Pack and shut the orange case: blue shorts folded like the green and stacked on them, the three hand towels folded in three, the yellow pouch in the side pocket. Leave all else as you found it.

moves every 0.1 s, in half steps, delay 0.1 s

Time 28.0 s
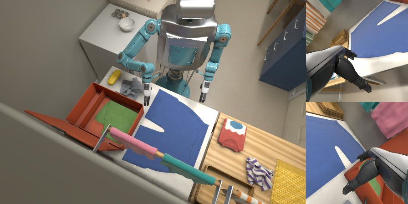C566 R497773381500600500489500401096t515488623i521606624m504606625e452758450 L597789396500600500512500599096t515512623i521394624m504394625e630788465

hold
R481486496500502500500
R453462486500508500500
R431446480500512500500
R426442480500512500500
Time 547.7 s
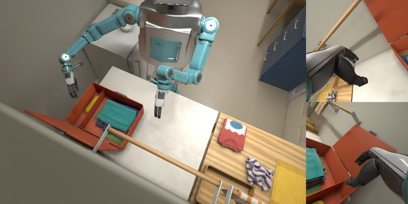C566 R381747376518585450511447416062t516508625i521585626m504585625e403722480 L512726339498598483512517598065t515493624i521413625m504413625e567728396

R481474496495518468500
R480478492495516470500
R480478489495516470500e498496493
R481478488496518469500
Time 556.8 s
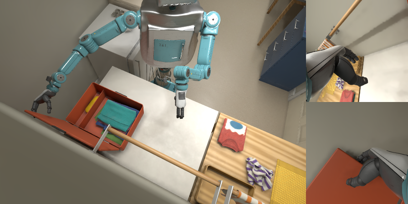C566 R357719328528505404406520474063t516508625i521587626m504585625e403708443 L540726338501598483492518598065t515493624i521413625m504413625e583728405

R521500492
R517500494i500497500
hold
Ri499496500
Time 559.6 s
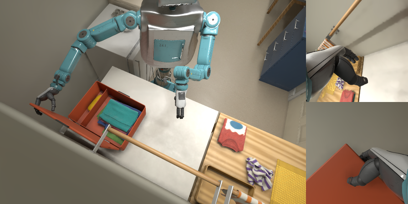C566 R360718332529507405404501471054t515512624i522581626m504582625e401708449 L540726338501598483492517598065t515493624i521413625m504413625e583728405

R482504502500508492500
R482506502501508490500e517536491
R482502502501508490500e519536488
R484508502501508493500e521538487
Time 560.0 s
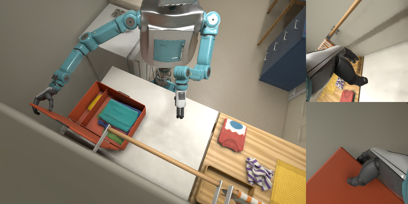C566 R356719333524505403403507476055t515512624i521581625m504582625e404715447 L540726338501598483492518598065t515493624i521413625m504413625e583728405

R487502499500510497500e521532484
R487502496500512497500
R487502493499514499500
R490502493500514500500
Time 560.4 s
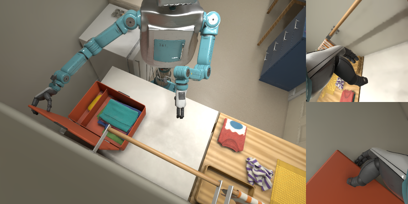C566 R353719333517505402402510483056t515511624i521581625m504582625e409722443 L540726338501598483492518598065t515493624i521413625m504413625e583728405

R490502493500512500500
R490500493500512500500
R490500493500512500500
R494504495500512500500t501504500
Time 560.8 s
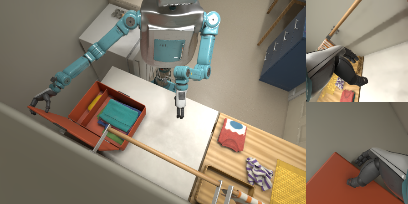C566 R351720332509505401401510492059t514508624i521581625m504582625e414726438 L540726338501598482492518598065t515493624i521413625m504413625e583728405

R500508506503510500500t501506500
R506512522506508500500t501507500
R511514532507506501500t500507500
R515514533507506501500t500502500
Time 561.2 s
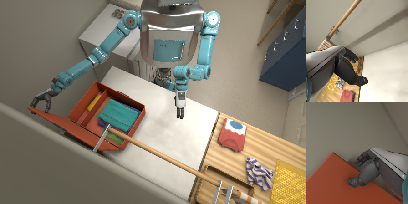C566 R351722334503508400401510498054t516512624i521581625m504582625e418732439 L540726338501598483492517598065t515493624i521413625m504413625e583728405

R517520532510506501500t500499500
R518530533511508500500
R517534535514510500500
R517534535514510500500
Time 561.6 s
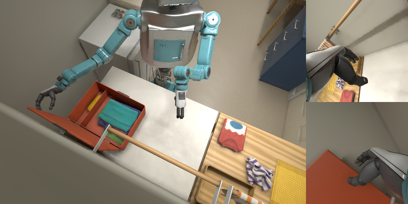C566 R354727342497515401401510504054t515513624i521581625m504582625e423740443 L540726338501598483492517598065t515493624i521413625m504413625e583728405

R517532535514508500500
R515528531513508498500
R508518518
R503506506
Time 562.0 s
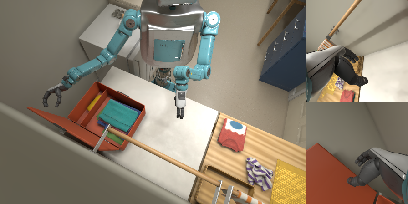C566 R357733349491525404401510512054t515512624i521581625m504582625e427744447 L540726338501598483492517598065t515493624i521413625m504413625e583728405

hold
hold
R507520510508506500500
R513540521517510499500e520518508
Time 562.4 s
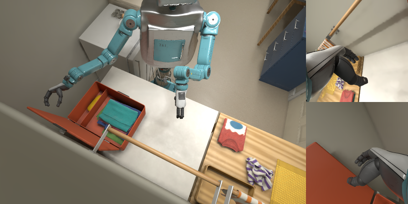C566 R357735349490527404401510513054t515512624i521581625m504582625e428745447 L540726338501598483492518598065t515493624i521413625m504413625e583728405

R519552526521514498500e526522510
R519552526521514498500
R519552526520514499500
R516550526521514501500
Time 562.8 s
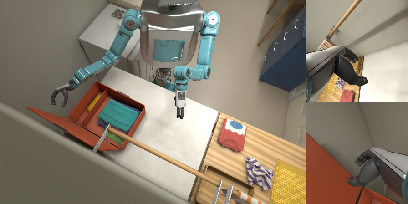C566 R361746355481541411403508524054t515512624i521581625m504582625e434750448 L540726338501598483492517598065t515493624i521413625m504413625e583728405

R516550526523514499500
R518552525521514498500
R518552525521514498500
R518552525521514498500
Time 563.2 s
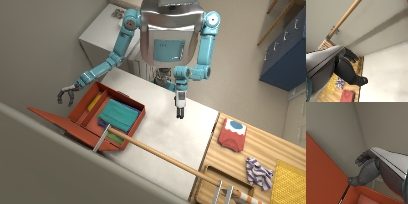C566 R364757361473554420406504535054t515512624i521581625m504582625e440753449 L540726338501598483492518598065t515493624i521413625m504413625e583728405

R518552525521514498500e519508504
R516552524520512499500
R512552522513508501500
R509552520
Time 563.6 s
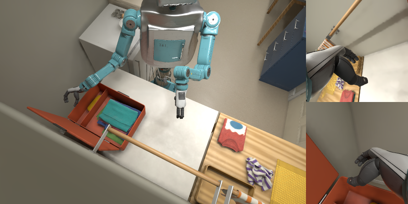C566 R367769367467564430410500543054t515512624i521581625m504582625e444755450 L540726338501598483492518598065t515493624i521413625m504413625e583728405

R508552518
R506550517
R506550517
R506552517
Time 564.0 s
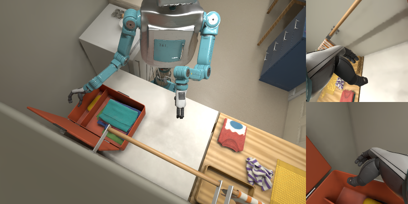C566 R369779370467564431410500543054t515512624i521581625m504582625e447757453 L540726338501598483492517598065t515493624i521413625m504413625e583728405

R506550517
R508548515
R505530510
R502512504
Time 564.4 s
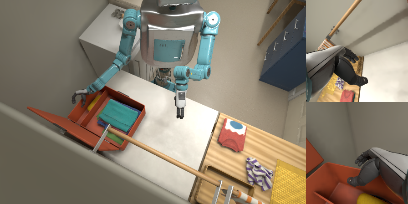C566 R370788373467564430410500543054t515512624i521581625m504582625e450758456 L540726338501598483492517598065t515493624i521413625m504413625e583728405

hold
R500500500
hold
R497498500
R493500502
R487500505
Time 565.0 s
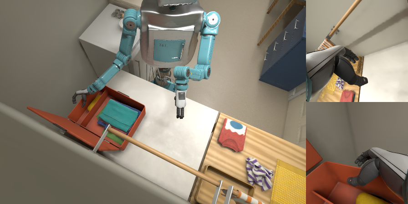C566 R370788373467564431410500543054t515512624i521581625m504582625e450758456 L540726338501598483492518598065t515493624i521413625m504413625e583728405

R486500506e485496508
R488500507
R489500506
R489500506
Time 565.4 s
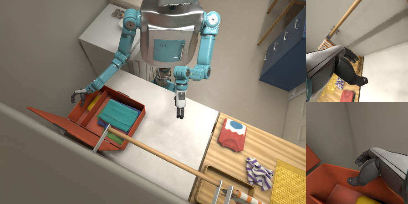C566 R367789375467564430410500543054t515512624i521581625m504582625e447757457 L540726338501598483492518598065t515493624i521413625m504413625e583728405

R487500505
R488500507
R488500507
R488500507t500501500
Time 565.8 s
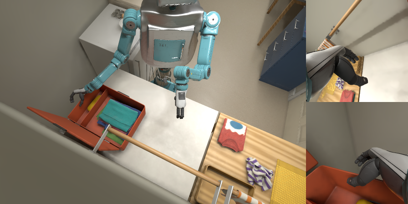C566 R365788376467564430410500543057t515510624i521581625m504582625e446757457 L540726338501598483492517598065t515493624i521413625m504413625e583728405

R486500506
R485500508t499506500
R483500509
R483500509t500511500
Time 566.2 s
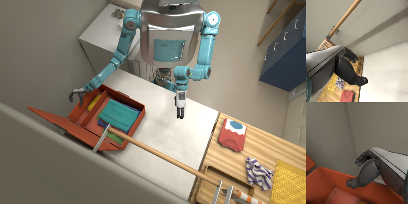C566 R363788376467564430410500543062t515504624i521581625m504582625e445756458 L540726338501598483492517598065t515493624i521413625m504413625e583728405

Rt500512500
Rt500512500
Rt500512500
Rt500513500
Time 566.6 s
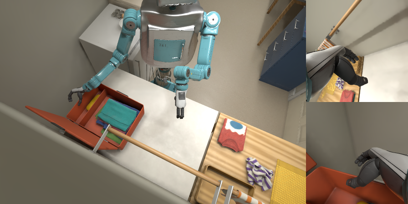C566 R362788377467564430410500543059t515508624i521581625m504582625e444756458 L540726338501598483492517598065t515493624i521413625m504413625e583728405

R494500503t500513500
R490500505t500513500
R486500506t500514499
R485500508t500513499
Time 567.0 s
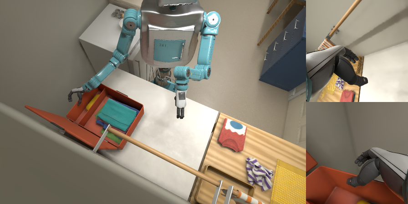C566 R361788377467564430410500543054t515512625i521581625m504582625e444756458 L540726338501598483492517598065t515493624i521413625m504413625e583728405

R486500509
R486500509
R488500507t500508499
R489500506t500507499
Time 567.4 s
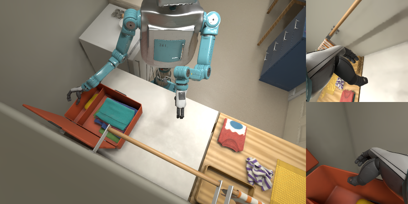C566 R359788378467564430410500543052t515514624i521581625m504582625e442756458 L540726338501598483492517598065t515493624i521413625m504413625e583728405

hold
R494500503
Rt500507500
hold
R503486500t500502500i500505500m500505500
R515464492t500501500
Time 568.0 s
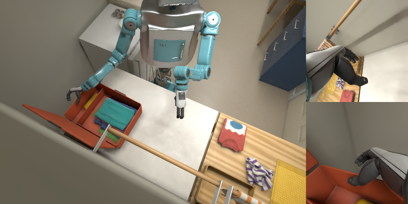C566 R359788379467564430410500543054t515513625i521581625m504582625e442756458 L540726338501598483492517598065t515493624i521413625m504413625e583728405

R518446487499498499500t501499500m500504500
R512444484496494499500t501496500
R501446484493492499500t500494500e480494509
R497446486490492499500e475492509
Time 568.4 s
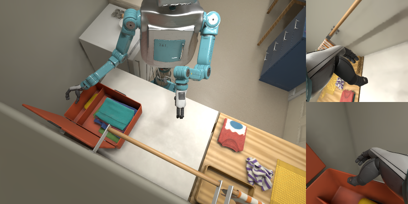C566 R361778376469563429409501541059t515512625i521586625m504586625e441755459 L540726338501598483492517598065t515493624i521413625m504413625e583728405

R497446486490490496500t500496500
R497446486490490496500
R494446486489488498500
R489444482486486498500
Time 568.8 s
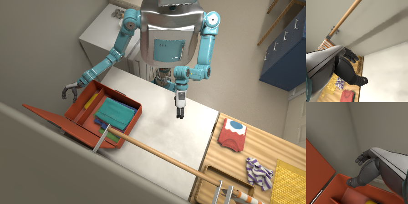C566 R361767373475558422406506534064t515508625i521586625m504586625e436753460 L540726338501598483492518598065t515493624i521413625m504413625e583728405

R487444479483484498500
R485444478481482496500
R485446478480482495500e459476511
R484446479480482495500
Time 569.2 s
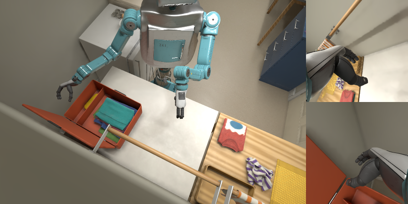C566 R359755368486548414403511522064t515507625i521586625m504586625e429749461 L540726338501598483492518598065t515493624i521413625m504413625e583728405

R485446481481482496500
R487444479481482496500
R485444478481482496500
R485444478481482496500
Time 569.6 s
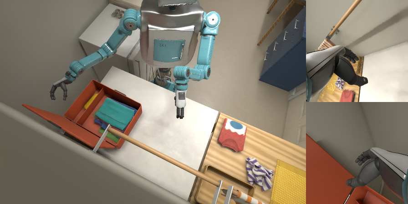C566 R356743363499536407402516508064t515507625i521586625m504586625e421743462 L540726338501598483492518598065t515493624i521413625m504413625e583728405

R484448476481484496500
R479454472484484496500
R475456468484484496500
R474456470484484496500e460448487
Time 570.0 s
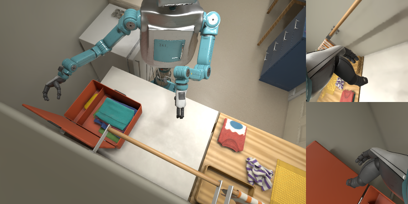C566 R353732358511525404402519493064t515507625i521586625m504586625e414735460 L540726338501598483492518598065t515493624i521413625m504413625e583728405

R474458470484484496500e463446484
R474458470483486498500e468448476
R474458470484486496500e478456463
R471458470484486496500e488460448
